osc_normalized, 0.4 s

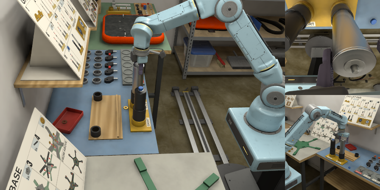R 615 -151 224, 1 0 -100, 21 -98 0, 62. Camera 740 858 848, -11 -80 -59, -99 10 6

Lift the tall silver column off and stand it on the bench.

[0.000, -0.001, 0.000, -0.002, 0.004, -0.001, 0.40]
